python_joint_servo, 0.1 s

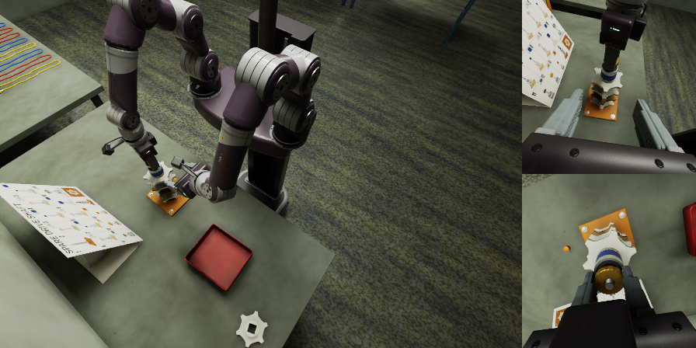R joints -4 13 30 108 0 28 -165, 390 -164 264, 0 0 -100, 19 98 0, 38. L joints -1 10 43 98 -108 -59 -147, 394 -1 335, -2 -82 -58, -100 2 -1, 71. Torso joints 801. Base. Camera 585 408 1001, -45 -27 -85, -57 82 4
right.servo_j([-0.075, 0.230, 0.526, 1.893, 0.000, 0.495, -2.875])
right.gripper.move(0.038)
left.servo_j([-0.022, 0.177, 0.757, 1.716, -1.888, -1.036, -2.571])
left.gripper.move(0.071)
torso.move(0.801)
base.move(0.000, 0.000, 0.000)

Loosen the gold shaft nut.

right.servo_j([-0.074, 0.223, 0.521, 1.895, 0.000, 0.506, -2.888])
right.gripper.move(0.000)
left.servo_j([-0.022, 0.176, 0.758, 1.717, -1.887, -1.035, -2.573])
